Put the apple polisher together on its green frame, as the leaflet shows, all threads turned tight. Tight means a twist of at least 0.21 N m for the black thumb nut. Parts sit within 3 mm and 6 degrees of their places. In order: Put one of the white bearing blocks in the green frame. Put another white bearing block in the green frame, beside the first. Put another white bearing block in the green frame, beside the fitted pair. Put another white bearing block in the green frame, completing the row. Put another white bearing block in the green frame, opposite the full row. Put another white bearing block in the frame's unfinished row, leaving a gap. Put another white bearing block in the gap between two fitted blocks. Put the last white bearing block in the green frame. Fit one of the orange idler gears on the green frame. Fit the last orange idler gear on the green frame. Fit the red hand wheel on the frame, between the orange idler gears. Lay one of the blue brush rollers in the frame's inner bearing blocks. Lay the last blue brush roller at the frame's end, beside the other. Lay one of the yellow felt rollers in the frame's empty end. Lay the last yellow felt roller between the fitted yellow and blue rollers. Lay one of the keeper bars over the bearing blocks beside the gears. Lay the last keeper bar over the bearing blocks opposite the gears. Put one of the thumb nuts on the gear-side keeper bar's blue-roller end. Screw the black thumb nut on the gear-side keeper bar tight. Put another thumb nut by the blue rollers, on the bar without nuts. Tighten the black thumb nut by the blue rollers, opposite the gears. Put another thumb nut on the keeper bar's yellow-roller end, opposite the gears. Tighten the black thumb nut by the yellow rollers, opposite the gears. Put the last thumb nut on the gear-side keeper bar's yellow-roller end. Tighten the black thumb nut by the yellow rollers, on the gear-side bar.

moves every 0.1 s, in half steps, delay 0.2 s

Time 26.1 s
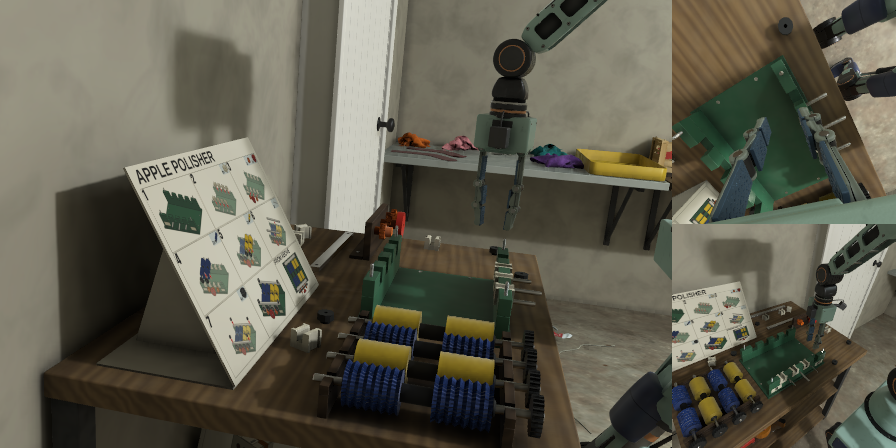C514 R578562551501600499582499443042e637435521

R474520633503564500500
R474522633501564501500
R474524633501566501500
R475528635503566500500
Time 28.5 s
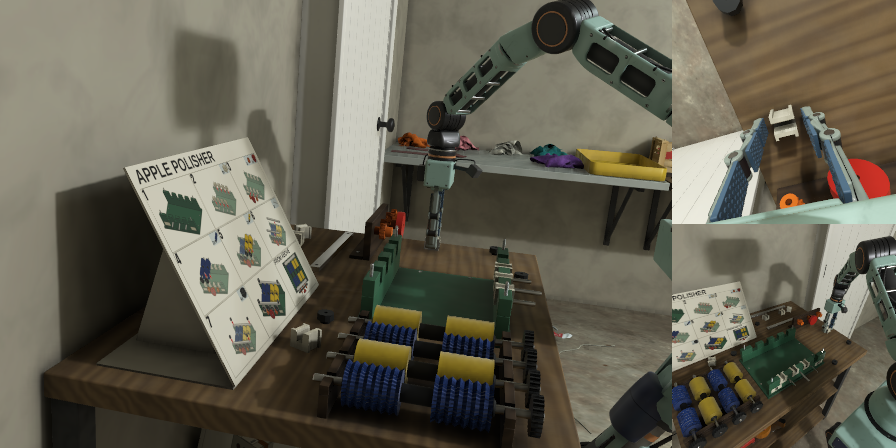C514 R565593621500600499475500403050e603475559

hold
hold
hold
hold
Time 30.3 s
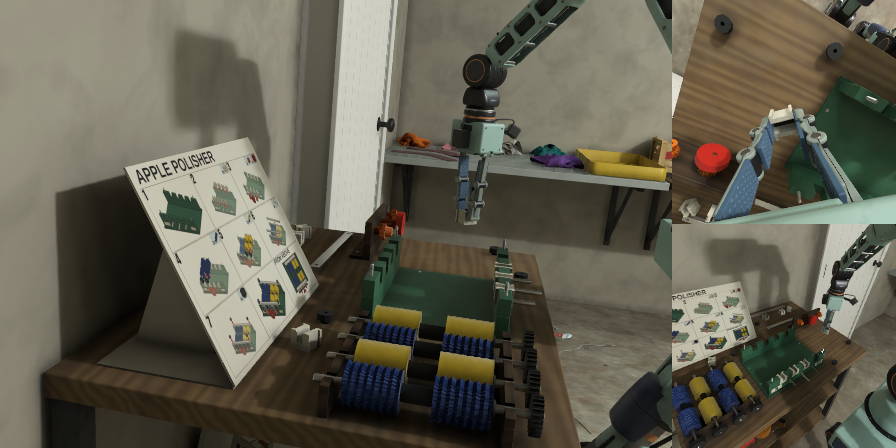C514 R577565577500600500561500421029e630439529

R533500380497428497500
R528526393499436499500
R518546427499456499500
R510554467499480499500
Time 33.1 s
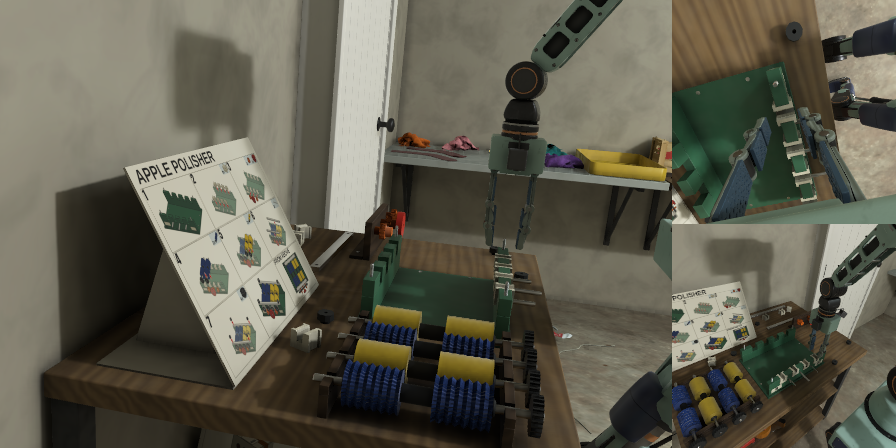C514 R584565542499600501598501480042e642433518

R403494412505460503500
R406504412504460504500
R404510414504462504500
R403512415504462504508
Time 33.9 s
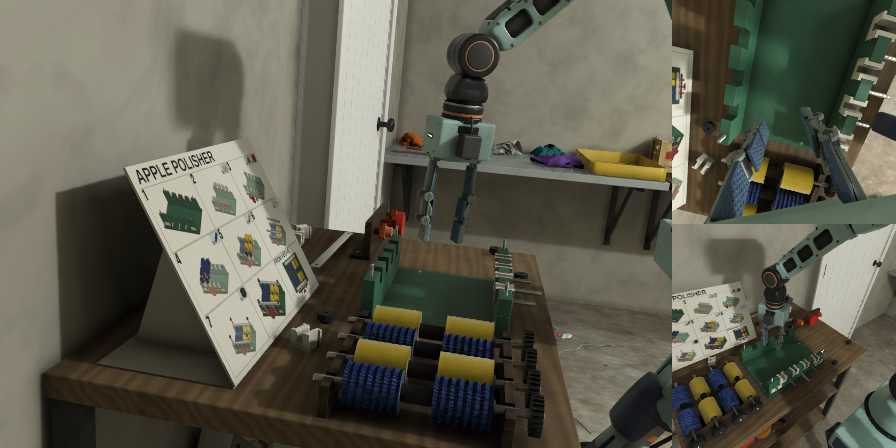C514 R545563507494600506594503535050e617442512

R404516414507460505500
R404518416507462505500
R404522416505462503500
R407534422505464503500
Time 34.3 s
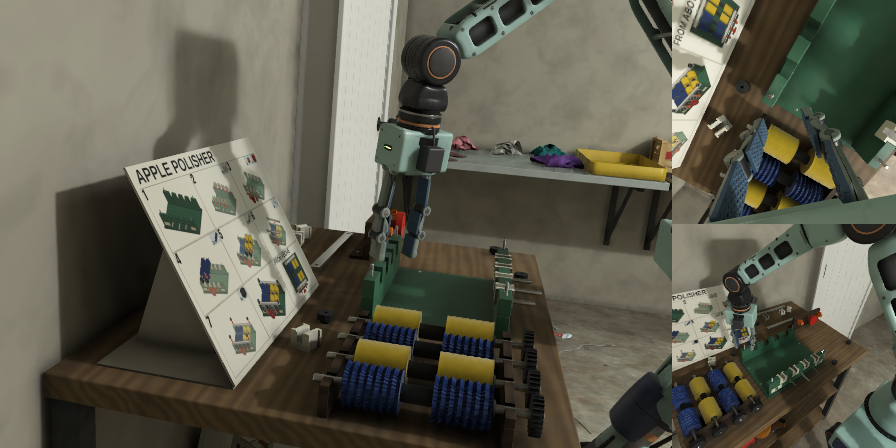C514 R524566489491599508579502561050e601455504

R409546428505466503500
R428552446505474503500
R455554473503484503500
R476542492
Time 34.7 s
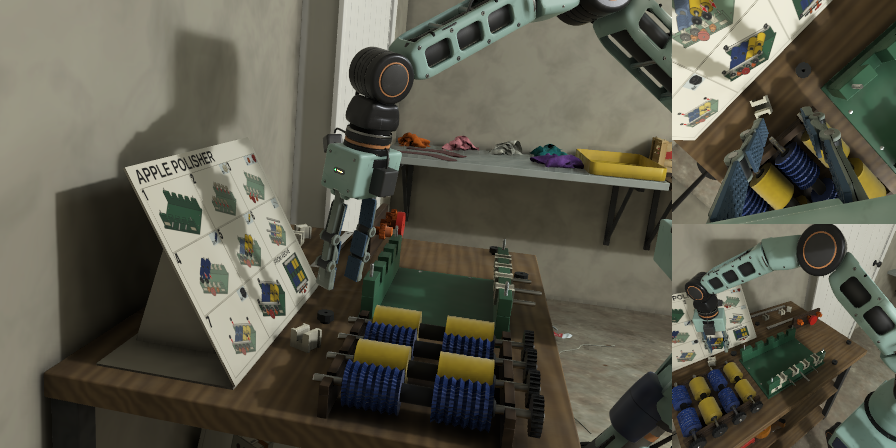C514 R504574472488599510561499579050e587474495

R492518500500498503500
hold
hold
R500500503
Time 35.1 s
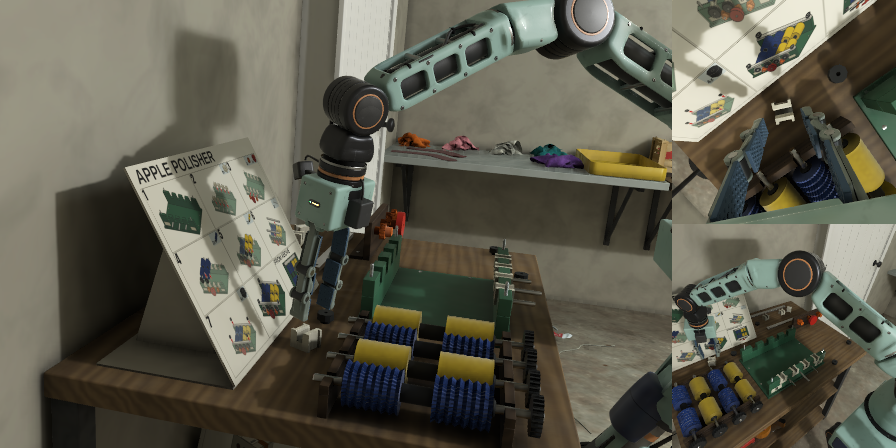C514 R500581470487599510557499582050e584479494

hold
hold
hold
hold
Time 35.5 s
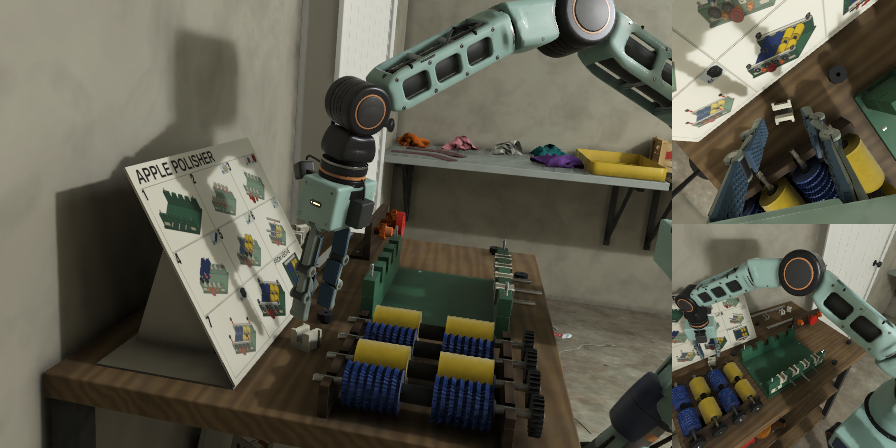C514 R500581470487599510557499582050e584478494

R494526502500504500500
R491552505500508500500
R491560505500506500500
R493546504
R497524503
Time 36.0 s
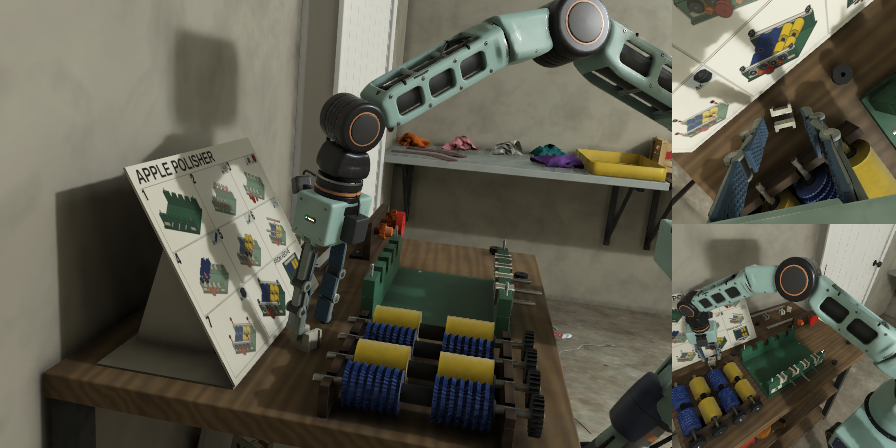C514 R499590471487599511560499580050e582484493

R499508501
hold
R500500500500500500470
hold
hold
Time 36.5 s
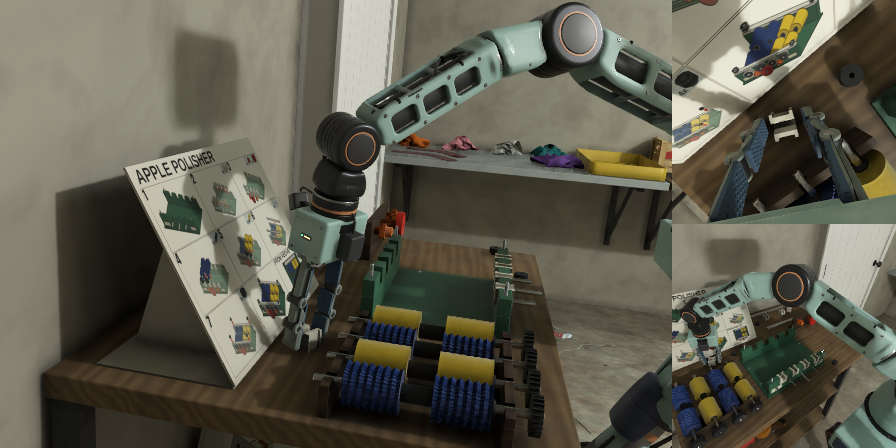C514 R498593471487599511560499580050e581486493

hold
hold
hold
hold
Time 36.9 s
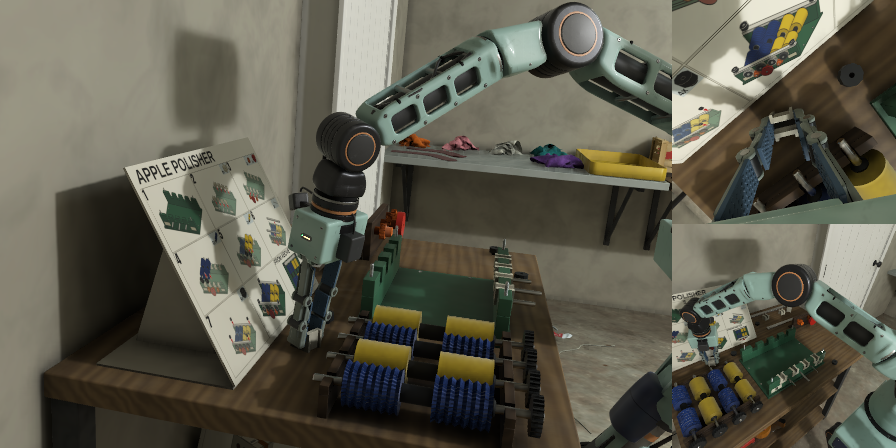C514 R498593471487599511560499580029e581486493

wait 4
R499500499
hold
hold
hold
R500472500
R504442504500504500500
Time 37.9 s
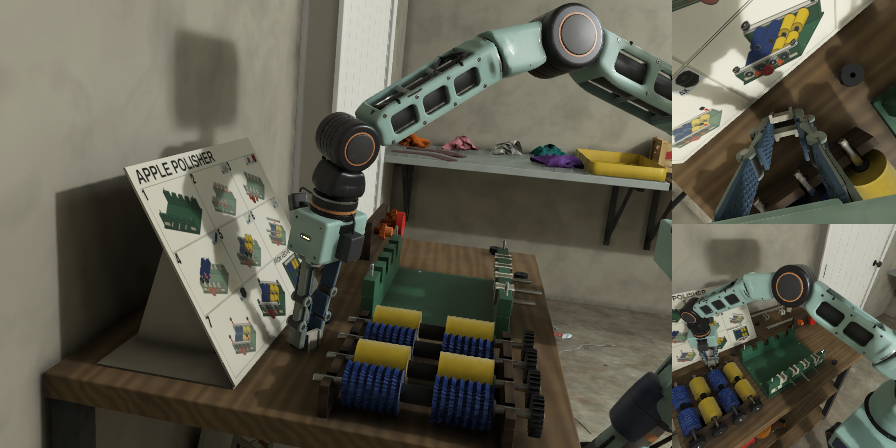C514 R498593471487599511560499580029e581486493

R516416524499520499500
R530408546497538500500
R547412571497558497500
R560420591497576497500
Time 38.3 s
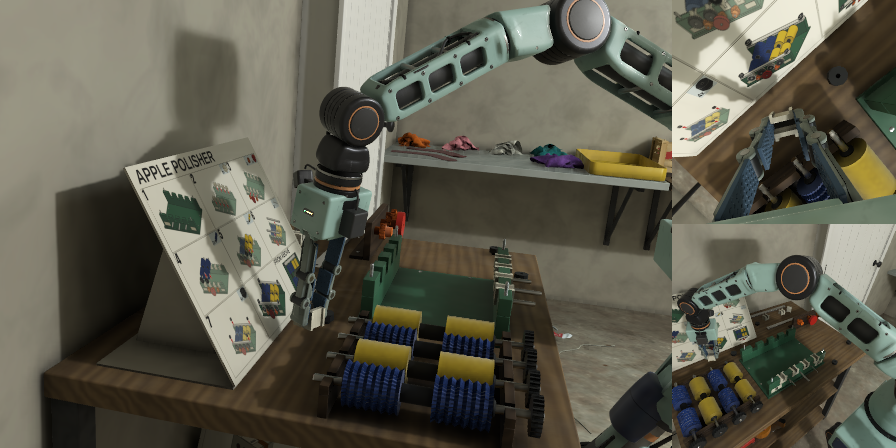C514 R500580474488599511568500573029e586475496

R566432602499584496500
R569444605502588496500
R568480600503586497500
R561516593506580498500
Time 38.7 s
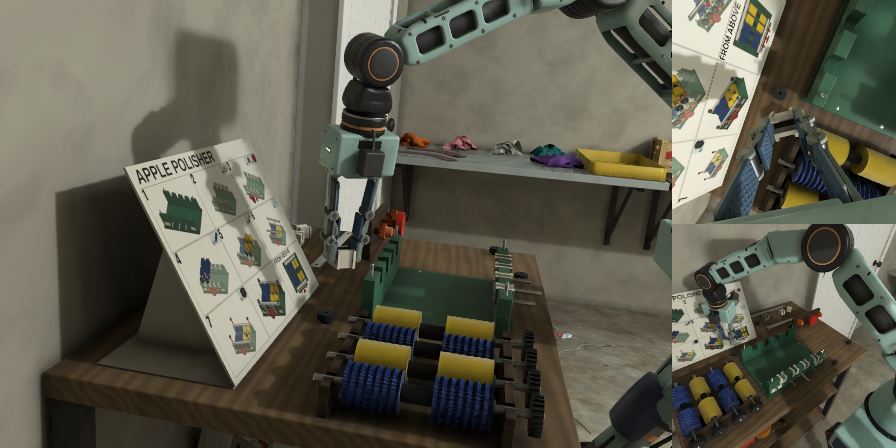C514 R513563494496599514597500526029e597459503

R539544562503552497500
R514554525501522499500
R505540506
hold
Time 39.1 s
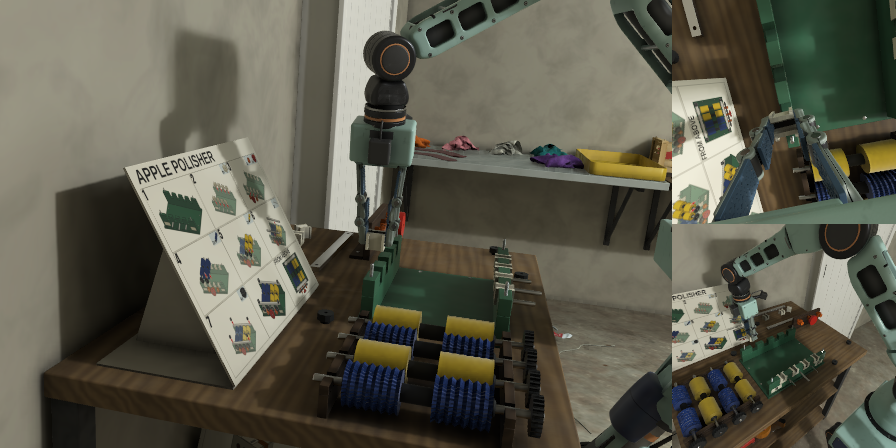C514 R524567510504599516598499479029e598458505

hold
hold
R499508501
R499516501
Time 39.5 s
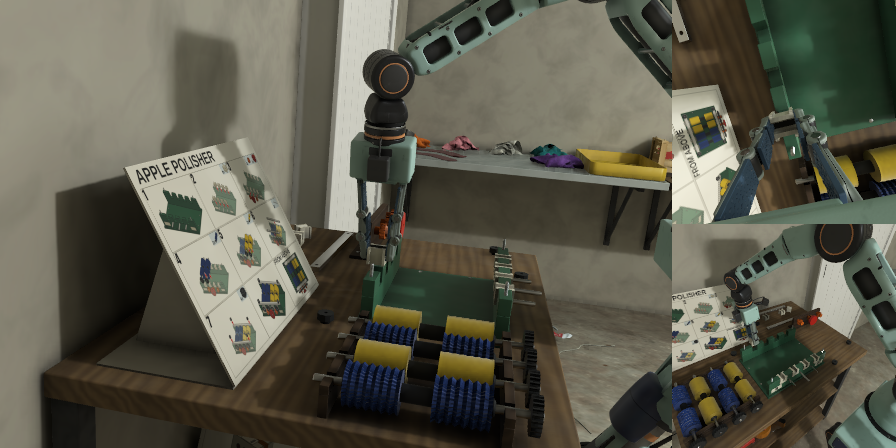C514 R524571510504598517598499478029e597458505

R499526501
R500534500
R500538500
R500534500e489514491
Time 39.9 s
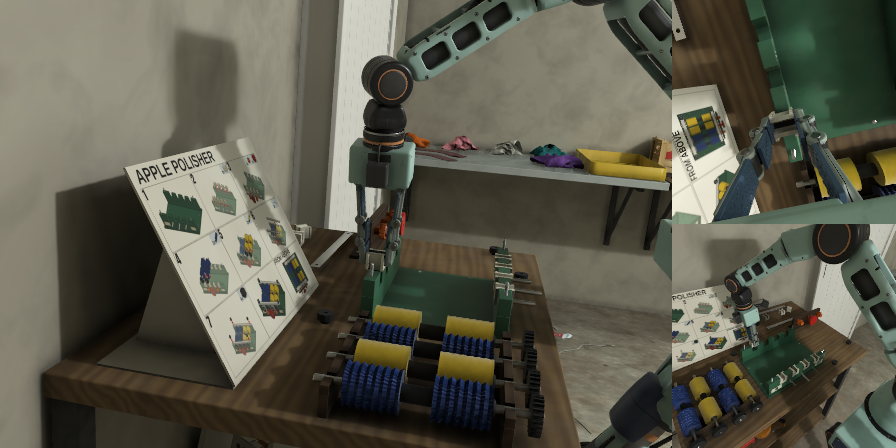C514 R524575510505598517598499478029e595461505

R500520500
hold
hold
R500502500500500500513
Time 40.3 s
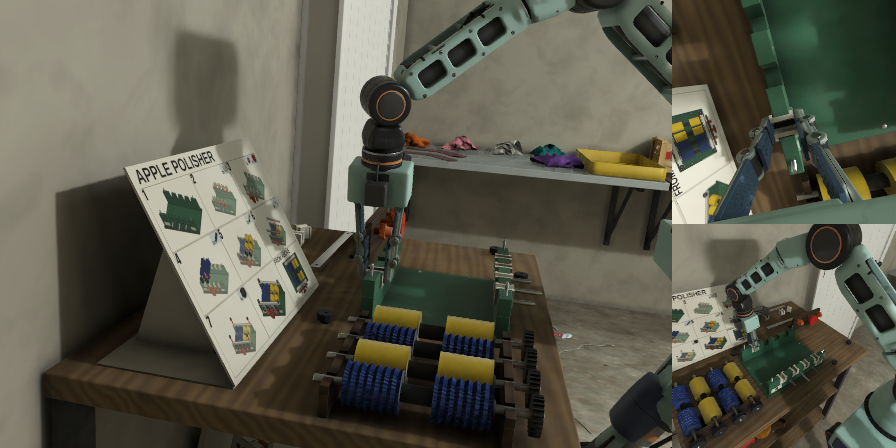C514 R524581510505598517598499478029e594463504

hold
hold
hold
R500496500
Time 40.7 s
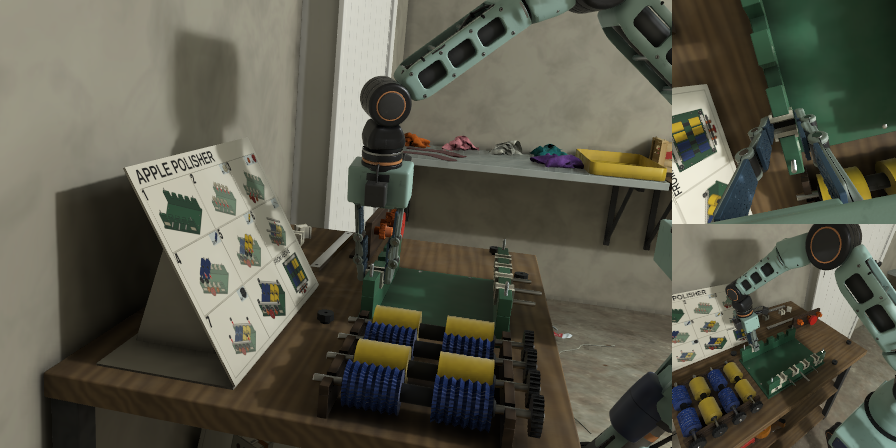C514 R524581510505598517598499478041e594463504

R499474496
R496450493499506501500
R497428497497526505500
R497418511497550508500
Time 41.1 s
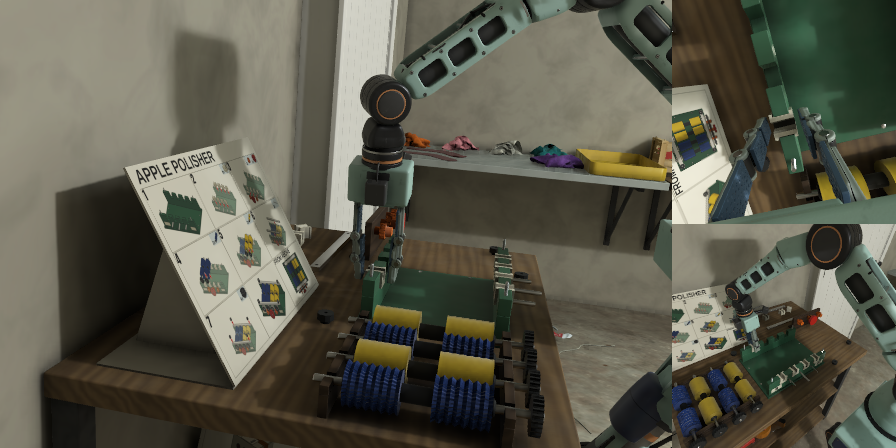C514 R524577510504599516597499478042e595461504

R499430538495574510500
R502450562492590512508
R501464577492596512500
R501470579492598509500
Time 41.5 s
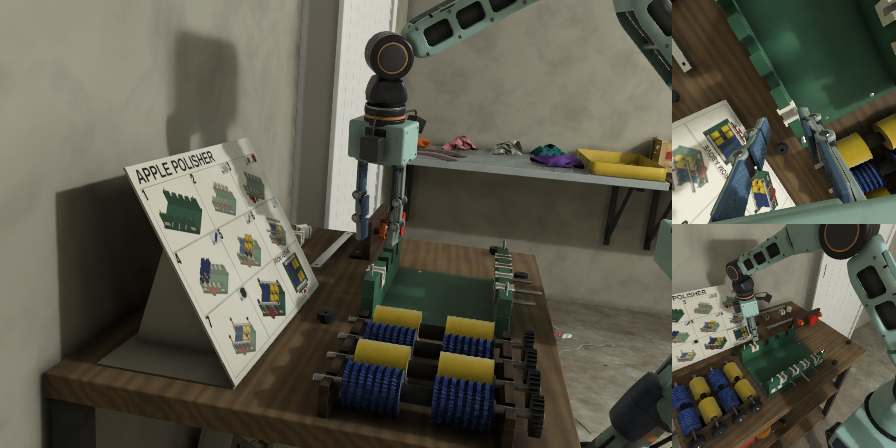C514 R524562515504599512579504439042e601454506

R500478578491598508500
R500490575491594508500
R502512560493580504500
R501528540494560502500
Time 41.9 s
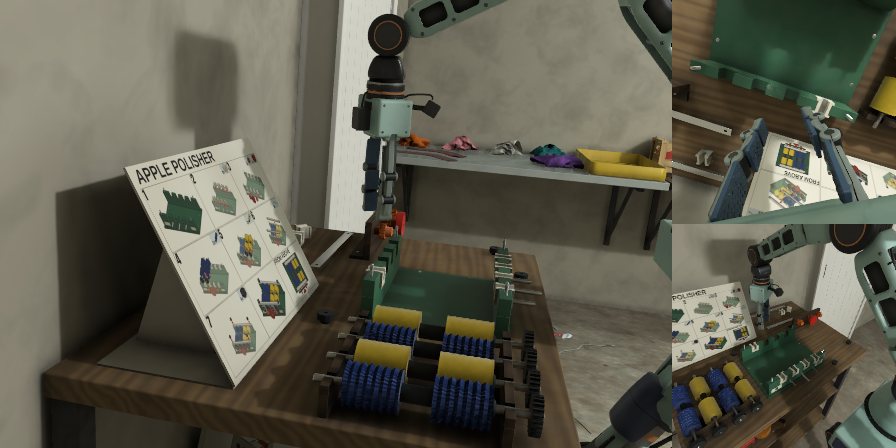C514 R524556532502600503516503401050e602453512

R500524518499534501500
hold
R500500500500500500500
hold
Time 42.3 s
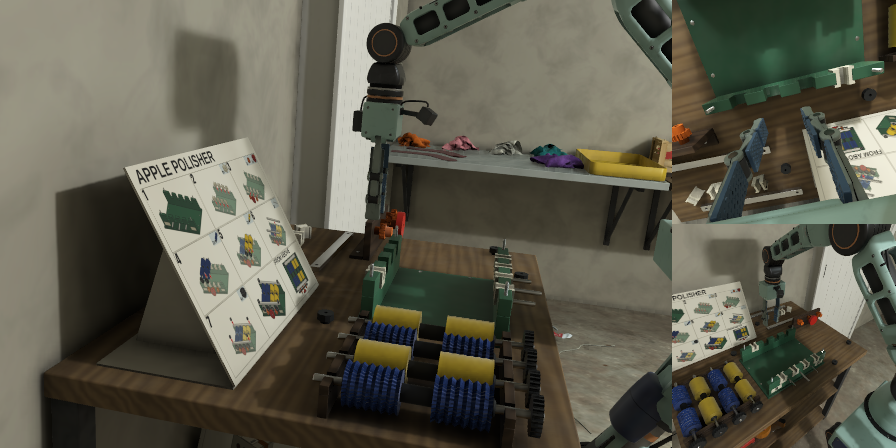C514 R524560539500600500478500402050e601455514

R500500500
hold
B500499501
B499497502
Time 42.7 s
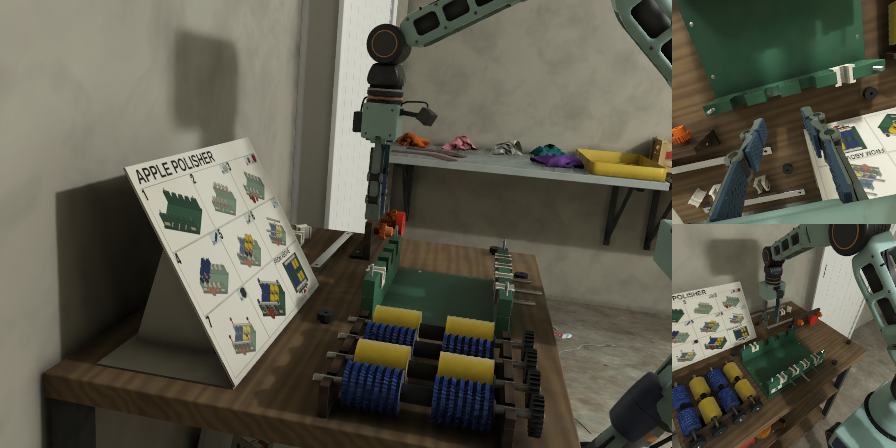C514 R524560539501600499479500402050e601455514

B497495504
B496492506
R500500500 B496490508
B495488510
